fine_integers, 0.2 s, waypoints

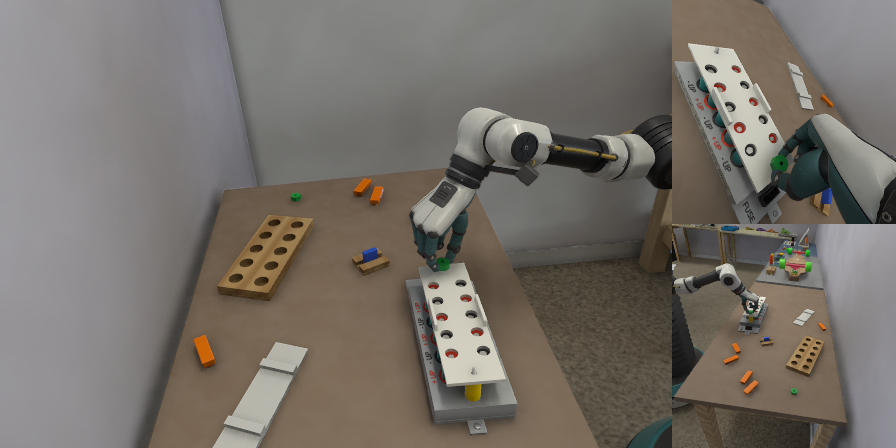R 606 -338 98, -1 -1 -100, 98 21 -1, 7, tips 14 30 124, 15 61 125, 7 44 71, -10 40 62, -21 39 57. Base. Camera 986 292 667, -25 -80 -55, -93 36 -10
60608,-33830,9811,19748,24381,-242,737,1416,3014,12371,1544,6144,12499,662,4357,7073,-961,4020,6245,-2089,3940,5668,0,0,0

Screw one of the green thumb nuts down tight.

60616,-33831,9809,23102,21151,-255,0,1983,6594,10717,2335,2635,10598,660,4353,6843,-962,4022,5972,-2047,3942,5510,12,3,-1
